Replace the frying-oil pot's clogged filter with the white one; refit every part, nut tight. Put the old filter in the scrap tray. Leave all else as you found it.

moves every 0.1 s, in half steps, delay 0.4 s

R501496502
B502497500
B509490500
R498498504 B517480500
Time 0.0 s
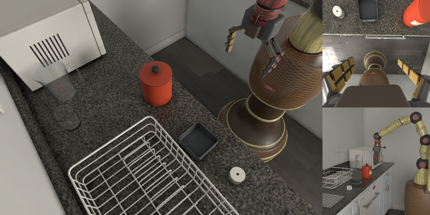C556 R562626378500600499435500576132e640513433

B525470500
B532462500
B536457500
B538454500
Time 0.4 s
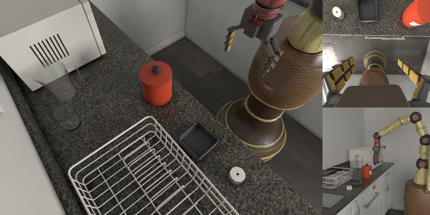C556 R559626378499600500435500576132e638513433

B538454500
B536458500
B531463500
B524471500
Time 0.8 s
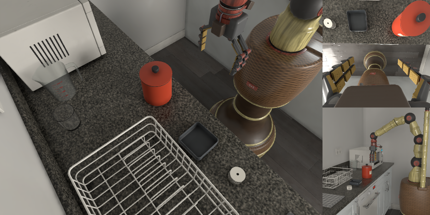C556 R536626381500600500435500576132e618513436

B516480500
B508491500
R509496499
hold
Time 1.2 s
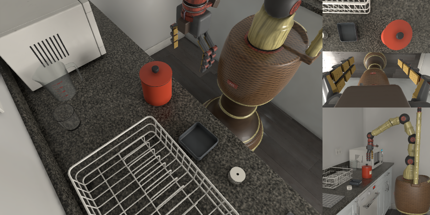C556 R514626385500600499435501576132e595513440

hold
hold
R486500505500500500460
R477500508500500500460
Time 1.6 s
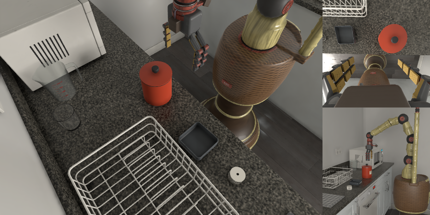C556 R511626386500600499435500576132e589513441

R457502512500502500460
R438504515500504500500
R423508518500506500460
R420510520500506500460
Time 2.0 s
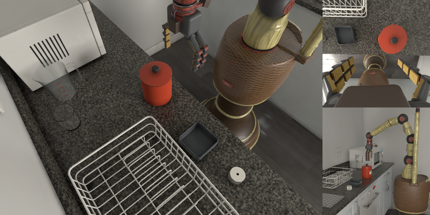C556 R509626386500600500435500576132e588513440

R430508518501504502460
R448504516501504502460
R468500510501504502460
R482498505499504503460
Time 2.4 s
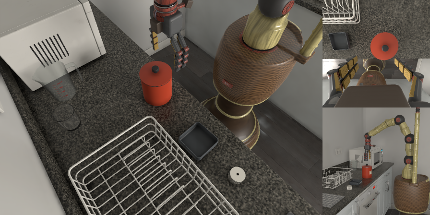C556 R495628389501600500437501578112e579516437

R493498504499502503468
R499496503
hold
R503496501500500500500
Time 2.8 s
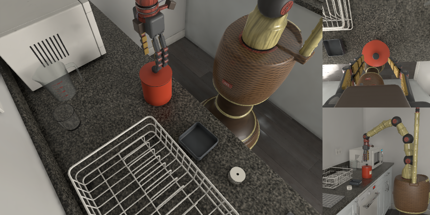C556 R484630391501600500439500580075e570518435

R503500501
R503506501
R506514501
R507528500
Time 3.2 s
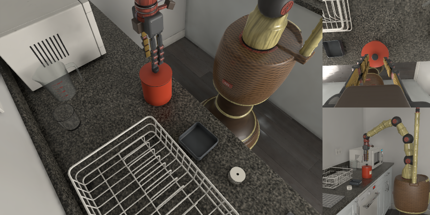C556 R484629391500600500440500580048e570519435

R509538499
R507540500
R506534501
R504524502
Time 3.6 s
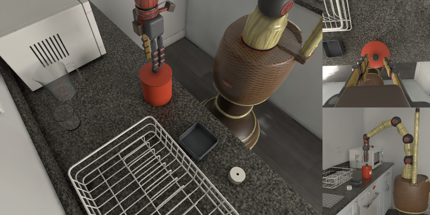C556 R484632391500600500440500580048e570519435

R501514502500500500473
R501506502
R503504501
hold
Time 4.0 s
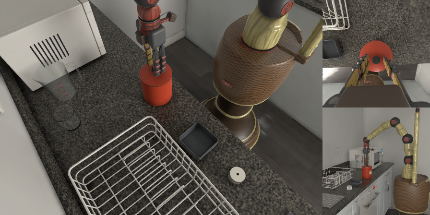C556 R485641391500600500440500580048e567521433

hold
hold
hold
hold
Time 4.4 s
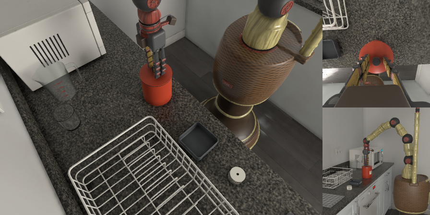C556 R485643391501600500440500580044e566521432

hold
R501496502500500500494
R501494502
R501486502
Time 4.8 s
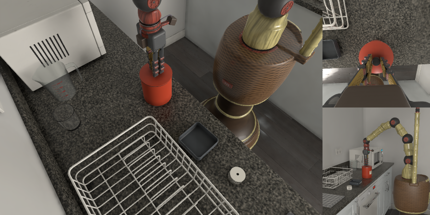C556 R485643391500600500440500580026e566521432

R497474502
R479460502
R458452499
R428456498
R408468497
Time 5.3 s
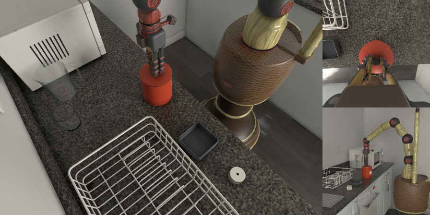C556 R485642391501600500440500580026e566521433

R397486497
R397504497
R411526497
R426546497
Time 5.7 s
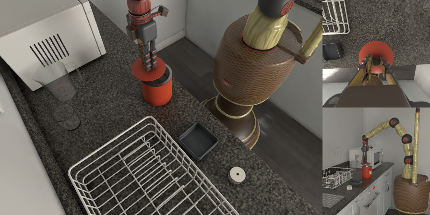C556 R477634390501600500440500580026e562522432

R444566499
R460582498
R477594498
R490600499
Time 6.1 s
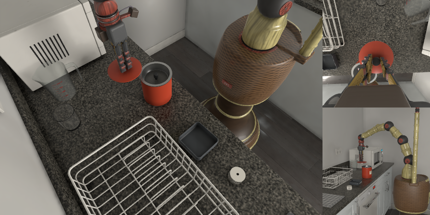C556 R455635389502600500440501580026e546532428

R500596500
R506586501
R507566500
R507546500
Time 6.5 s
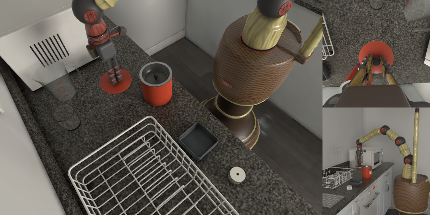C556 R444652389501600500440500580026e534542424

R506528501
R504518499498500501513
hold
R503500501
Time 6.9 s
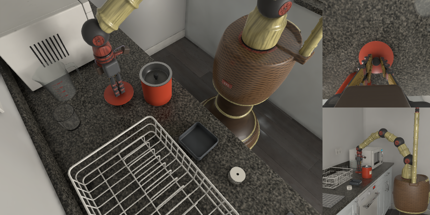C556 R444671389501600500440500580026e529550422

hold
hold
hold
hold
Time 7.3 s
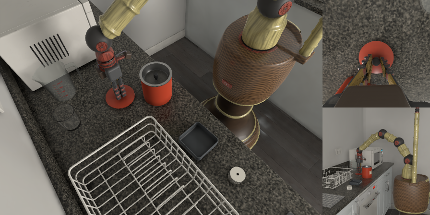C556 R444676389500600500440500580027e528552422

hold
hold
hold
R504494499
hold
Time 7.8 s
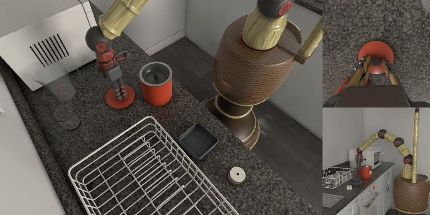C556 R444676389500600500440500580039e528552422

R504494499
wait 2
R503482501
R503466501
R504436499
R508416502
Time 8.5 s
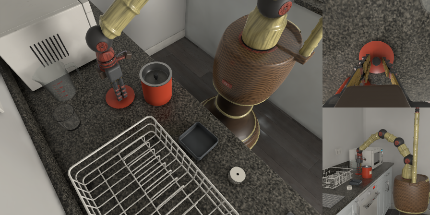C556 R444676389500600500440500580039e528551422

R514398500
R527396501
R544404501
R562416502
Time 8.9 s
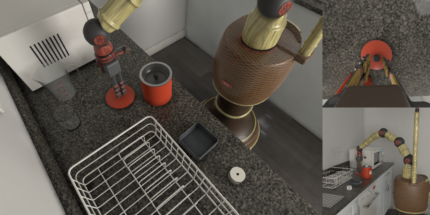C556 R444667389500600500440500580039e530548423

R582436503502500499500
R597454505
R605478506
R604496505
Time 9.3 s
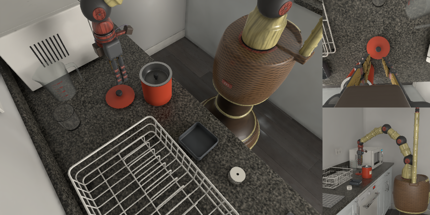C556 R451647389500600499440500580039e540538426

R592508503
R573512504
R548510504
R528506503
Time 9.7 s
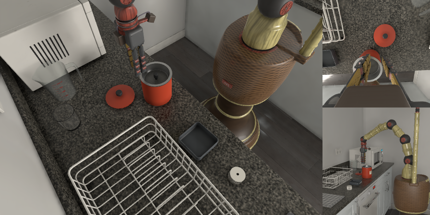C556 R471639390499600500440500580039e556526430

R514502503
R507500503
hold
hold
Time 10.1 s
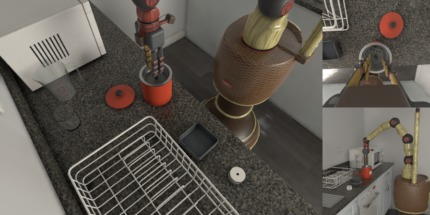C556 R485641391500600500440500580039e566522433

hold
hold
R499496503
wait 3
R503508501
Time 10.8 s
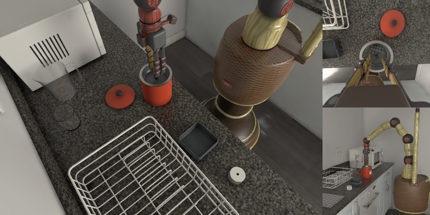C556 R486642391500600500440500580039e567521433

R504520502
R504532502
R501536502
R503530501
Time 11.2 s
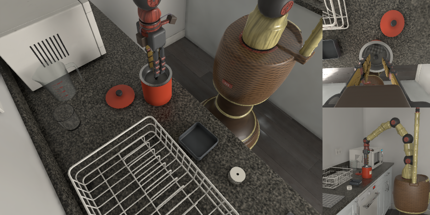C556 R485642391500600500440500580039e567521433

R503520501498500501472
R504510502
R502504503
hold
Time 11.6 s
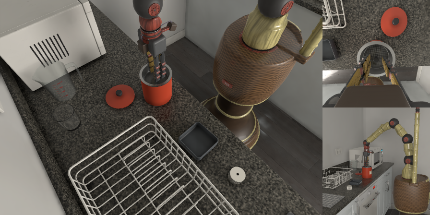C556 R485649391501600500440500580039e564523431

hold
hold
hold
hold
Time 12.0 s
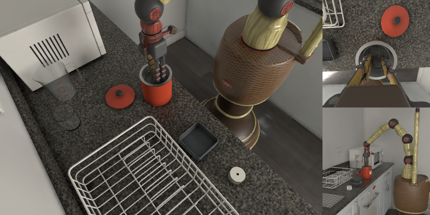C556 R486652391500600500440500580030e563524431

hold
R501484502500500500494
R501468502
R501448502
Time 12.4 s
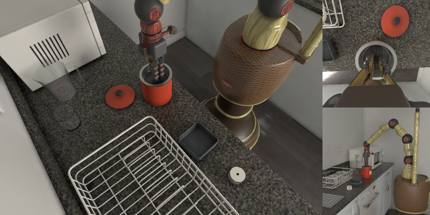C556 R486652391500600500440500580016e563524431

R502436503
R495438513
R483446528
R466456554
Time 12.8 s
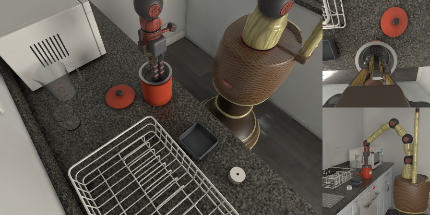C556 R485648391500600500440500580016e564523432

R452464576
R445482590
R444500593
R450526587
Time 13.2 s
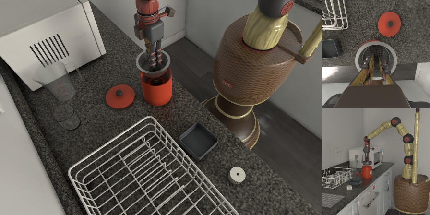C556 R483636395500600499440500580016e568520435

R455544573
R467566558
R476582543
R486596529
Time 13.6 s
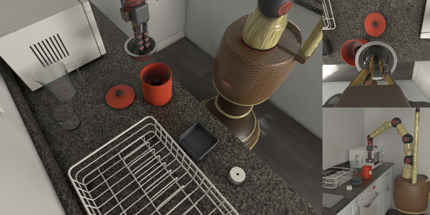C556 R471634414501600499440501580016e564521440

R493602514
R501600504
R504594499
R506574498
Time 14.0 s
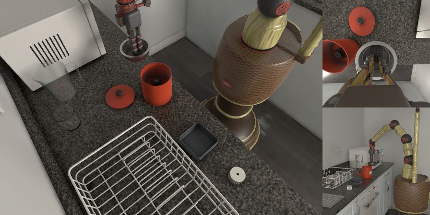C556 R464650425501600499440501580016e554526443

R506554498
R504532499
R504520499500500500513
hold
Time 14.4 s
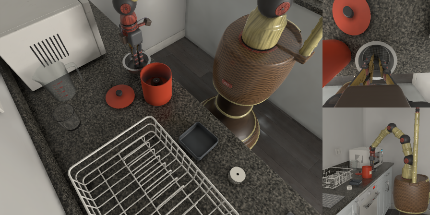C556 R463671427501600500440500580016e544534442

hold
R502498499
hold
hold
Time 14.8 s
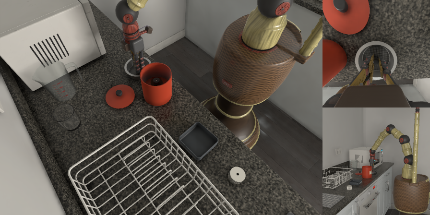C556 R463678427500600500440500580016e540538441

hold
R504496499
hold
hold
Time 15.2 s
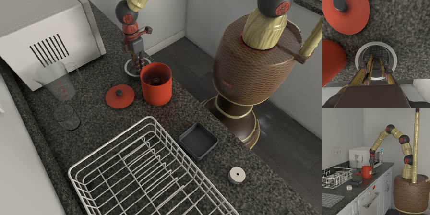C556 R463678427500600500440500580027e539538441

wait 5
R503490498
R503480498
R503464498
R504450499500500500511
R507434496500506500500
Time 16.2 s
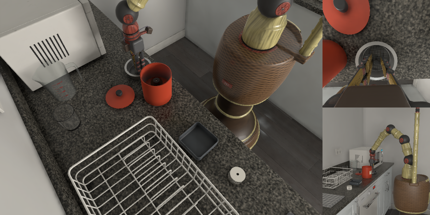C556 R463678426500600500440500580029e539538441

R509426492500516500500
R510420486500538500500
R515420483500560500500
R519424475500582500500
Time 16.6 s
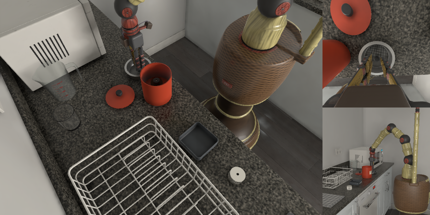C556 R463670426500600500440500580029e543535441

R524430467502596499500
R526440460502602499500
R531450453500604500500
R536460447500604500500
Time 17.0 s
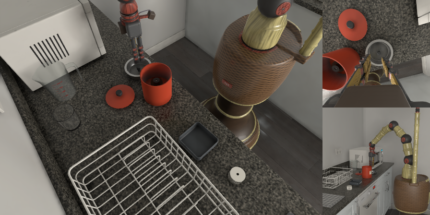C556 R465654423500600500470500595040e551529442

R541470439500604500500
R544484437500604500500
R543494435500604500500
R540502442500604500500
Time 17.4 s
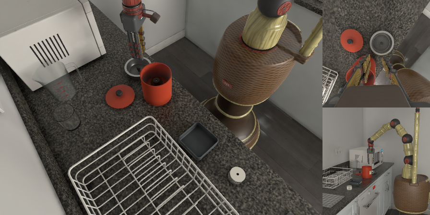C556 R471642414500600500543500590040e559524440

R536508449498602501500
R528510459498596501500
R521508471498586501500
R514506481500564500500
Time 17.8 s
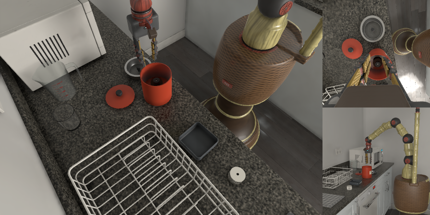C556 R480640400500600501594500535040e565522436

R509504489500540500500
R505500497497518499500
hold
R502496503500500500500
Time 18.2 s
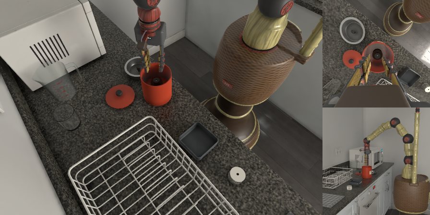C556 R485642392500600500595500470040e567522433

hold
hold
hold
hold
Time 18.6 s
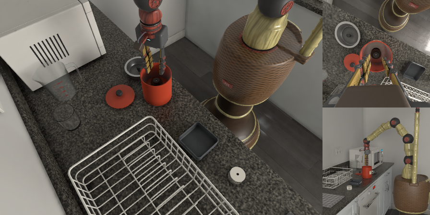C556 R486643391500600500591500458040e567522433

hold
R499498503
hold
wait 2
R504506502
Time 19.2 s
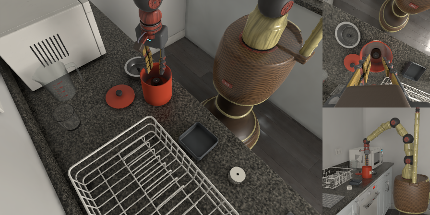C556 R486643391500600500591500458040e567522433

R504518502
R503536501
R501548502
R501550502
R501540502
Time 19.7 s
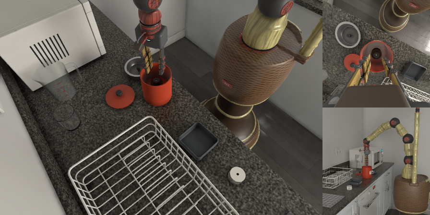C556 R486644391500600500591500458040e566522433

R504526502
R504516502498500501477
R504510502
R501506502
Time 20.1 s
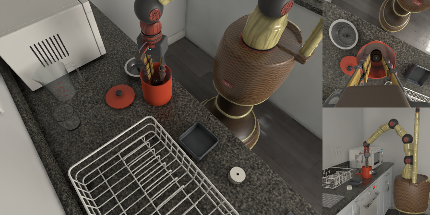C556 R485654391500600500591500458040e562525431

hold
hold
hold
hold
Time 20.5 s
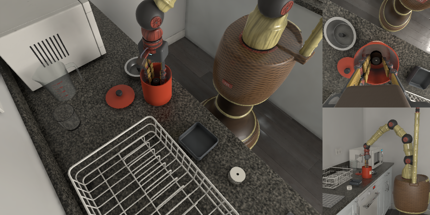C556 R486658391500600500591500458040e561526430

hold
hold
R503496501500474500490
R503496501500444500500
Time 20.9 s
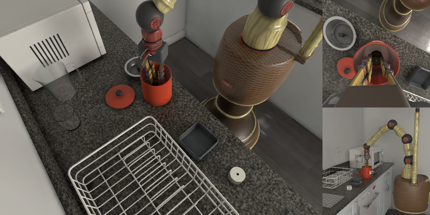C556 R486659391500600500591500458025e560527430

R501496502500416500500
R501496502500400500500
R501496502500392500500
R501496502499390498500
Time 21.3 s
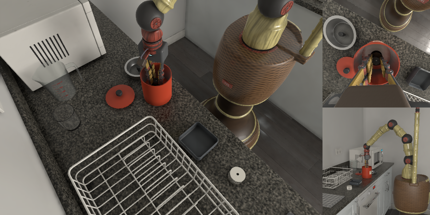C556 R486659391500600500593500464024e560527430

R501496502499390498500
R501496502499390498500
R501496502500390500500
R501496502500390500500
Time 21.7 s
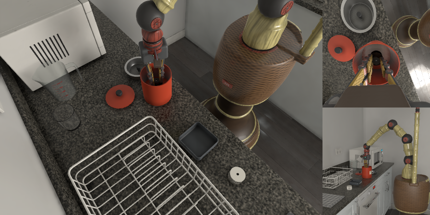C556 R486659391500600500595500532024e561527430

R501496502500390500500
R503496501500390500500
R503496501499390498500
R503496501499390498500
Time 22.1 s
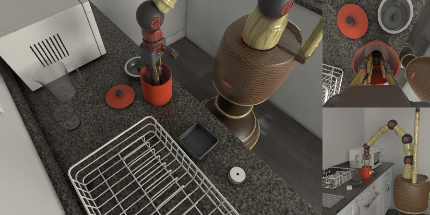C556 R486659391500600500542500591024e561527430

R503496501500392500500
R503496501499392498500
R503496501499390498500
R503496501499390498500
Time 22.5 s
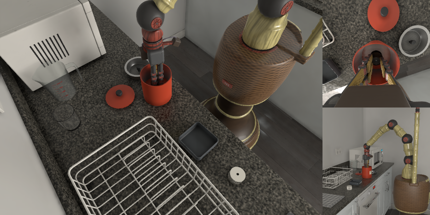C556 R486659391500600500463500593024e561527430

R503496501499390498500
R503496501499390498500
R503496501502390499500
R503496501502390499500
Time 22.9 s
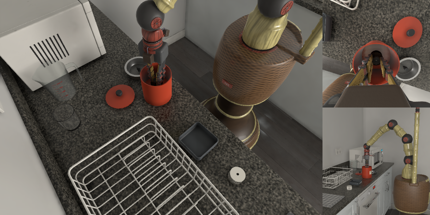C556 R485659391499600500407500538024e561527430

R503496501502390499500
R503496501499394498500
R503496501501408497500
R503496501502428499512
